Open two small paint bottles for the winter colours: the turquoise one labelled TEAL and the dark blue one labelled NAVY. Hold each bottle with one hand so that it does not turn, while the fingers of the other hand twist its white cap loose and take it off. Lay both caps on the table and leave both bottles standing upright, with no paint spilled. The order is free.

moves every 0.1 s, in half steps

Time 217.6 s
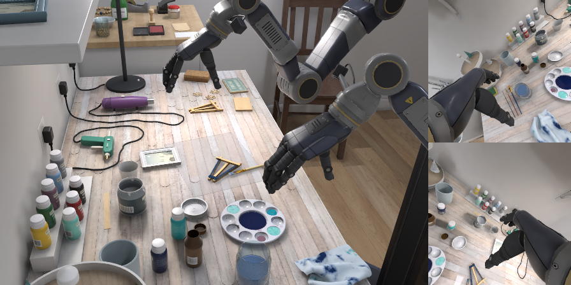C531 R489604489500600500401500484096t515488623i521606624m504606625r487607622l472604602e559612515 L541615412500600500599500516096t515512623i521394624m504394625r487393622l472396602e616612379

R502498502 L502498502
R502502502 L502502502
R502512502e500512500 L502512502e498512500
R502526502e498526500 L502524502e498526500
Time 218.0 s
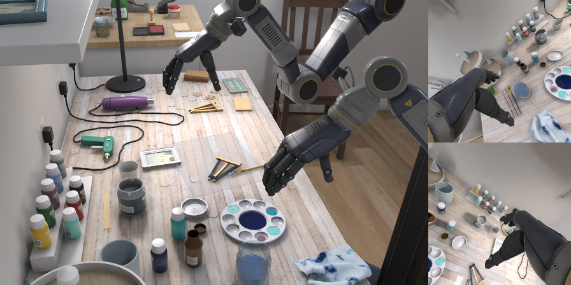C531 R489607489500600500401500484096t515488623i521606624m504606625r487607622l472604602e559613515 L541617412500600500599500516096t515512623i521394624m504394625r487393622l472396602e616613379

R502536502e500538500 L502536502e498536500
R502544502e502544502 L502546502e504544502
R502552502e506548503 L502550502e507548507
R504542502e502542500 L502542502e502542502
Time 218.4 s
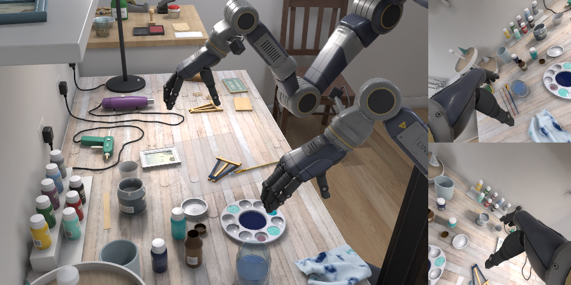C531 R489617489500600500401500484096t515488623i521606624m504606625r487607622l472604602e559623515 L541628412500600500599500516096t515512623i521394624m504394625r487393622l472396602e617623380

R504536502e498538500 L502536502e498538500
R502536502e498538500 L502536502e498538500
R502536502e498538500 L502536502e498538500
R502536502e498538500 L502538502e498538500
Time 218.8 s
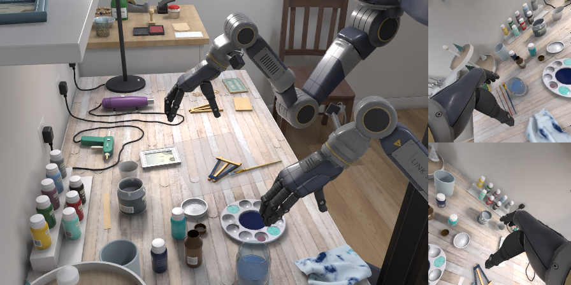C531 R489625489500600500401500484096t515488623i521606624m504606625r487607622l472604602e559631515 L541636412500600500599500516096t515512623i521394624m504394625r487393622l472396602e617631380

R502538502e500540500 L502538502e498540500
R502540502e500540500 L502538502e498540500
R502538502e498538500 L502536502e498538498
R502538502e498538500 L502538502e498538498
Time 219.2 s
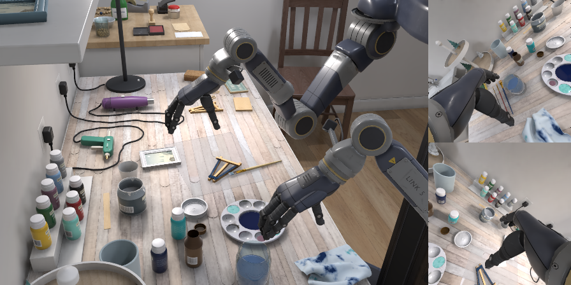C531 R489633489500600500401500484096t515488623i521606624m504606625r487607622l472604602e559640515 L541644412500600500599500516096t515512623i521394624m504394625r487393622l472396602e617640380

R502538502e500540500 L502540500e500540500
R502538502e498540500 L502538500e498540500
R502536502e498538498 L502534502e494538497
R502528502e494534497 L502528502e491532493
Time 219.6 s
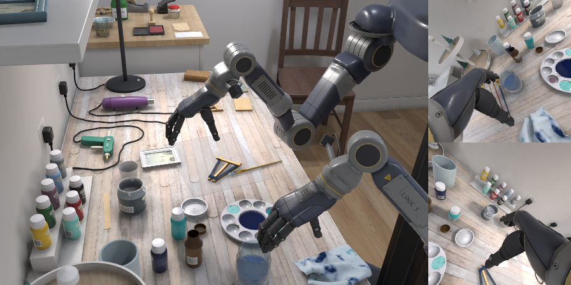C531 R489642489500600500401500484096t515488623i521606624m504606625r487607622l472604602e559649515 L541653412500600500599500516096t515512623i521394624m504394625r487393622l472396602e617649380

R502518500e494522497 L502518502e491522493
hold
R502500502
hold
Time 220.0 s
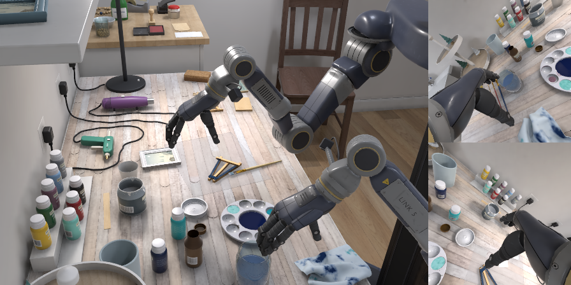C531 R489644489500600500401500484096t515488623i521606624m504606625r487607622l472604602e558652515 L541655412500600500599500516096t515512623i521394624m504394625r487393622l472396602e616651379

hold
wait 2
Lr500504501
Li501500500m501500500r500524499l501512505
Li502500500m502500500r501558481l505543504
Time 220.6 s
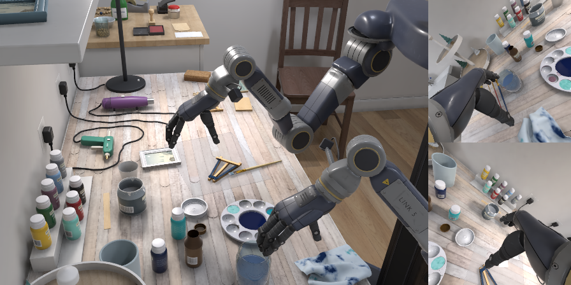C531 R489644489500600500401500484096t515488623i521606624m504606625r487607622l472604602e559652515 L541655412500600500599500516096t515512623i521394624m504394625r487401623l472398604e616651379

Li502500500r502559455l507563480
Lr502538451l505550456
Ll503522458
Lr501501489
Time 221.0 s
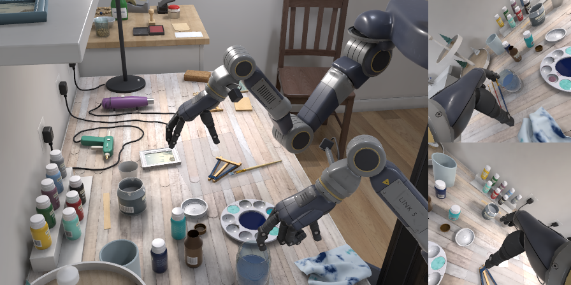C531 R489644489500600500401500484096t515488623i521606624m504606625r487607622l472604602e559652515 L541655412500600500599500516096t515512623i523394624m506394625r489460576l478463575e616651379

Ll500498493
Lr501500498l500499496
Rr500497501 Lr500500498
Ri501500500m501500500r500476499l501488505 Lr500499496
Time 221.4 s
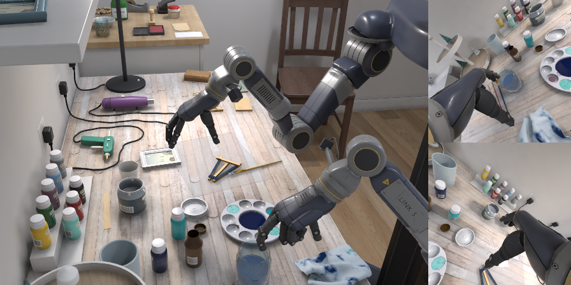C531 R489644489500600500401500484096t515488623i521606624m504606625r487606622l472604602e559652515 L541655412500600500599500516096t515512623i523394624m506394625r490461569l479461560e616651379

Ri502500500m502500500r501442481l505457504
Ri502500500r502440455l507437480 Lr500500498
Rr502462451l505450456 Lr500500499
Rr501489468l503478458
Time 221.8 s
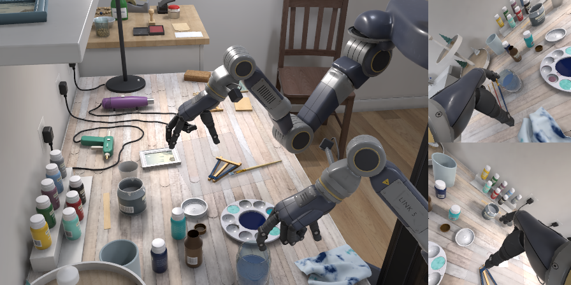C531 R489644489500600500401500484096t515488623i523605624m506606625r489543591l478547596e559652515 L541655412500600500599500516096t515512623i523394624m506394625r490460566l479461560e616651379

Rr501499489
Rr501500497l500502493
R500502496498502500500t500505501i500491501m500494500r500501495l500501496 L499498508502498502500t500495501i501509501m500506500
R496512476492510501500t500512501i500485501m500488500 L487500527511490511500t500488501i501515501m500512500
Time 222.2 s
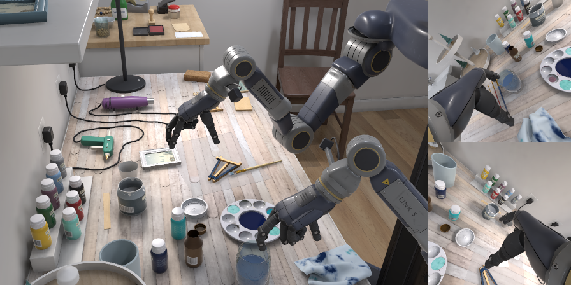C531 R489644488500600500401500485096t515489623i523603625m506605625r490540569l478539561e559652515 L540655413500600501599500516096t515511623i523397625m506395625r490460566l479461560e616652379

R492522457486518501500t500512501i501486500m500488500 L478500544520482518500t500489501i500514500m500512500
R491526451484520500500t500513500i501489500m500488500r500500499 L473500552524478520500t500487500i500511500m500512500
R491524451484520502500t500512500i500488500m500488500 L473500554524478520500t500488500i500511500m500512500
R491526451486520503500t500513500i500488500m501488500 L473502554524480520500t500488500i500506500m500512500
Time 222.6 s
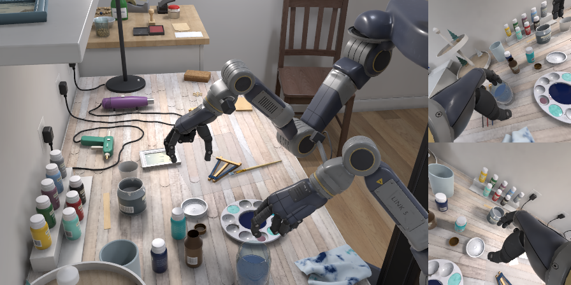C531 R486649478499599489400499499066t515505624i524585625m506589625r490540566l478539560e562653511 L534655423484597516594510532067t515495624i524415625m506411625r490460566l479461560e615659388

R491526451486518503500t500512500i500495500m501488500 L475502552524480520500t500495500i500505500m500505500e504532545
R491524451484518502500t500504500i500496500m500495500 L475502552522480520500t500496500m500504500
R491524451484520502500t500503500m500495500 L473502552522478522500t500493500i500505500m500504500l500500499
R491526451484520502500i500498500m500499500 L473502552524478520500t500501500i500501500m500501500
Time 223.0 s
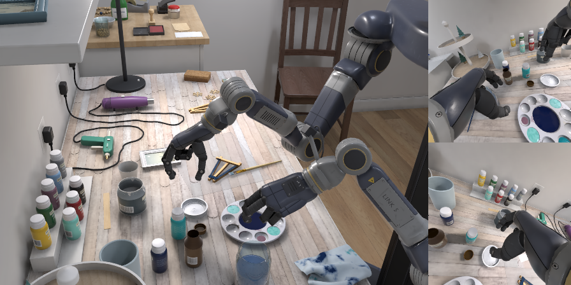C531 R484655466495597478401498514048t515515624i524577625m506579625r490540566l478539560e565654507 L527655435466589529586517549052t515487624i524420625m506419625r490460566l479461560e616666399

R491526451484520502500t501517498i499492499m500491498r500500498l501501498 L475502554524480520500t500499500m500501500
R491526451484520502500t500501500i500499500m500499500r500501500l501500500 L475502554524480520500t500501500
R492520457486516503500t500499500i500501500r500500501 L475504554524478520500e511518549
R496510476492510501500r500500501l500500501 L473504552522478522500
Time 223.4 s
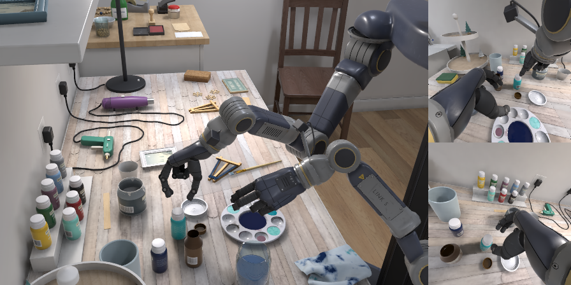C531 R481661455490594468404500528040t515520624i523575625m506575625r490540566l479539560e567653504 L520655447448577538574518565052t515487624i524420625m506420625r490460566l478461559e618672411

R501502494 L473506554522478522500
Rt500499500 L473510554524480520500
L475516552524480520500
L477528546524478520500
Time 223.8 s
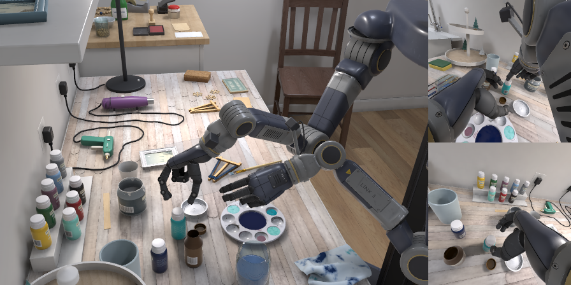C531 R481661454490594467404500530043t515518624i524576625m507576625r490540566l479539560e567653503 L514657457433563540562517577052t515487624i524420625m506420625r490460566l478461559e618674419

L482542536524478522500
L492554521524478522500
L501552510522482518500
L504530502513490511500
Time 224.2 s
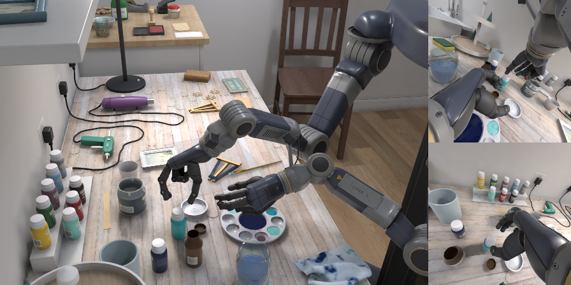C531 R481661454490594467404500529043t515518624i524576625m507576625r490540566l479539560e567653503 L510667463417542537545510589052t515487624i524420625m506420625r490460566l478461559e625675427

hold
hold
hold
hold
hold
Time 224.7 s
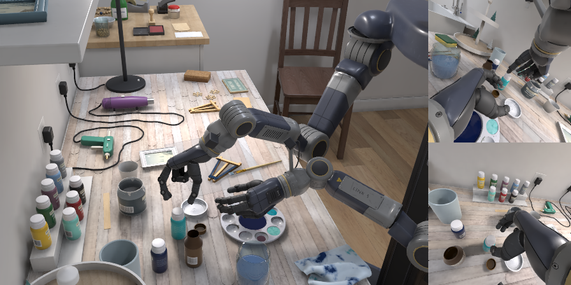C531 R481661454490594467404500529043t515518624i524576625m507576625r490540566l479539560e567653503 L510668463416540537543509590052t515487624i524420625m506420625r490460566l478461559e627675429

R504496502 L504498502
hold
L504498500
hold
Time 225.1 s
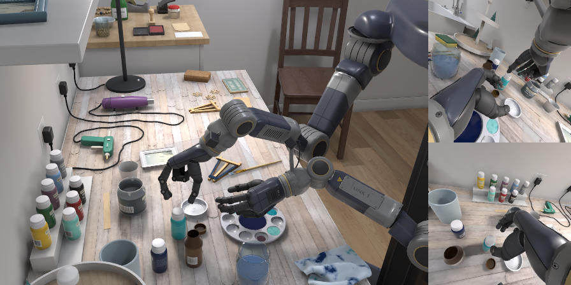C531 R481661454490594467404500529043t515518624i524576625m507576625r490540566l479539560e567653503 L510668463416540537543509590052t515487624i524420625m506420625r490460566l478461559e627675429

L502498500
hold
R501518494
R500542484
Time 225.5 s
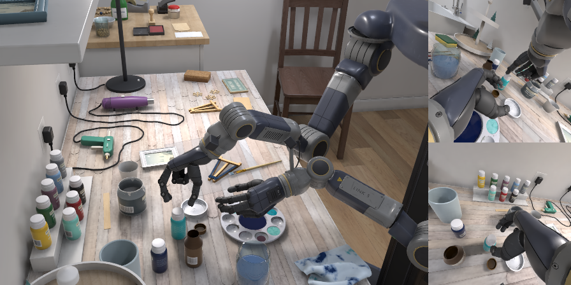C531 R481664453490594467404500529043t515518624i524576625m507576625r490540566l479539560e568653503 L510668463416540537543509590052t515487624i524420625m506420625r490460566l478461559e627675429

R498548482
R497536486
R499518492500500500500
R502506498
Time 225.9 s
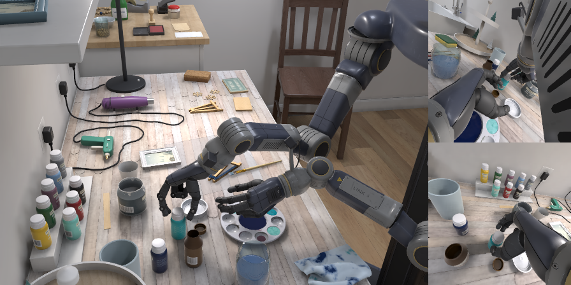C531 R480671450490594467404500529043t515518624i524576625m507576625r490540566l479539560e569654504 L510668463416540537543509590052t515487624i524420625m506420625r490460566l478461559e627675429

hold
Rt500506500i500494500m500494500
hold
Rt501517497i499492499m500492498r500500498l500500498
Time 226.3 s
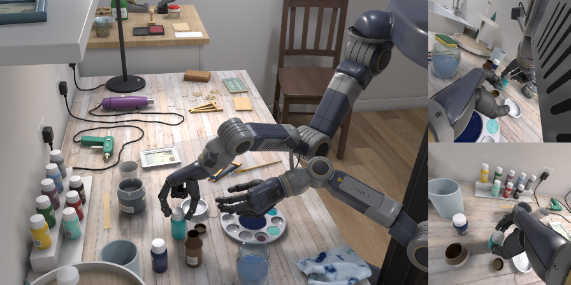C531 R480671450490594467404500529033t515523624i524571625m506571625r490540566l479539560e569654504 L510668463416540537543509590052t515487624i524420625m506420625r490460566l478461559e627675429

Rt500503500i500497500m500496500r500500499l500499500
Rt500502500i500496500m500496500
Rt500506499i500497500m500496499
Rt503530489i499487496m499487494r500501498l501501498
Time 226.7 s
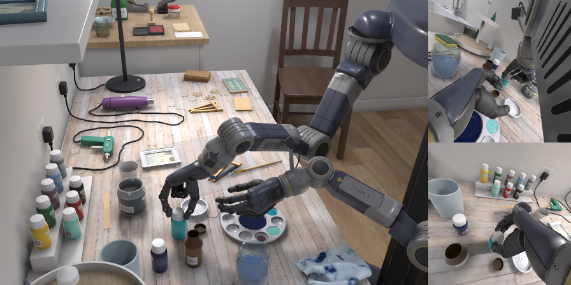C531 R480671450490594467404500529026t516527624i523567625m507569625r490540565l478538560e569654504 L510668463416540537543509590052t515487624i524420625m506420625r490460566l478461559e627675429

Rt506546475i497478491m499478489r500500497
Rt507548472i497475490m499475488r500500497l501501497
Rt506548471i497473489m499473487r500500497l501500497
Rt506547472r500500497
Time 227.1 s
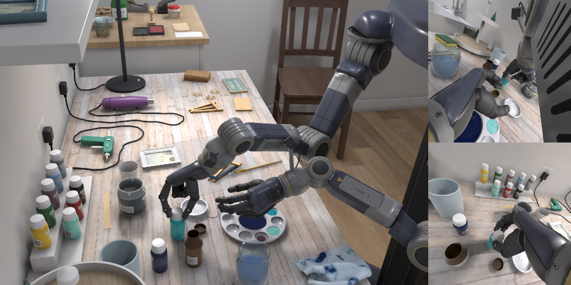C531 R480671450490594467404500529019t515531623i529562624m505569625r490540561l479539556e569654504 L510668463416540537543509590052t515487624i524420625m506420625r490460566l478461559e627675429

Rt506543476i494478491m497476489r500500497l500500498
Rt505535483i491490496m503478491r500500497l500500498
Rt504526489i492494498m505481493l500500498
Rt503518494i495494498m505483494r500501497l500501498
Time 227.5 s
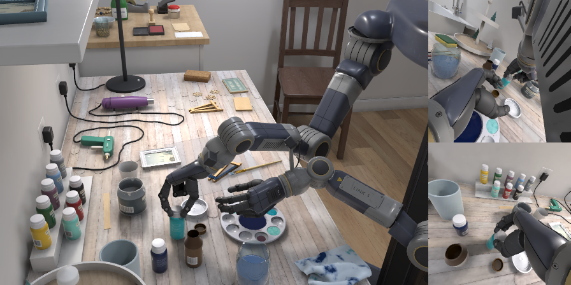C531 R480670450490594467404500529018t515533622i525562624m505571626r490540558l479539553e569654504 L510668463416540537543509590052t515487624i524420625m506420625r490460566l478461559e627675429

Rt502510497i497498499m502487495l500501498
Rt502506499i498500500m501490497l500501498
Rt502506498i498501500r500501499l500501499
Rt503513496i498498500m500486495r499502499
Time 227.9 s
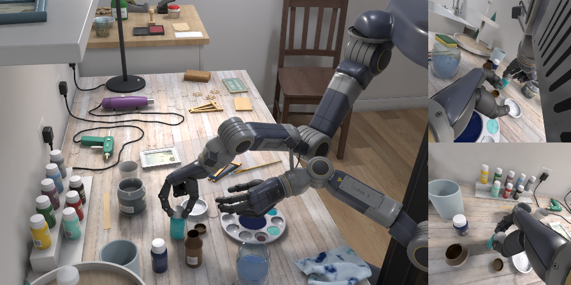C531 R480670450490594467404500529021t516530624i523563624m506570625r490541556l478541551e569654504 L510668463416540537543509590052t515487624i524420625m506420625r490460566l478461559e627675429

Rt502522492i499493498m500483494l500501500
Rt503531486i498488496m499479491
Rt503534484i498487495m499479491
R504488502m499478491
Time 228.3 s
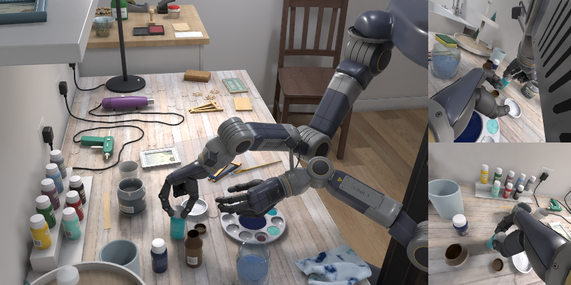C531 R480670450490594467404500529018t517532623i523561624m505569625r490543556l478542551e569654504 L510668463416540537543509590052t515487624i524420625m506420625r490460566l478461559e627675429

R503466506502500498500t502532486i499488496
R505454527504500498500t501527489i499490497m501479492
R513462556506500497500t499520493i499495499m501483494r500501499l500500499
R518478578507500495500t498517494i499496499m501486495
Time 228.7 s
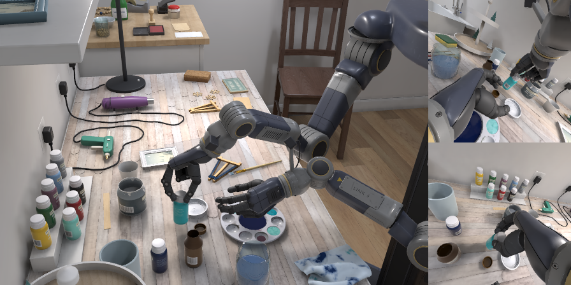C531 R482663458492595471404501529019t517531623i523562624m506569626r490543555l478542551e568654504 L510668463416540537543509590052t515487624i524420625m506420625r490460566l478461559e627675429

R521490589506500497500t498515495i499497499m500487495
R520496584506500497500t498513496i499498500m500488496 L498504520
R517500574506500497500t499512497i500499500m500489496 L489510549
R515500568506500497500t499511497 L479512568
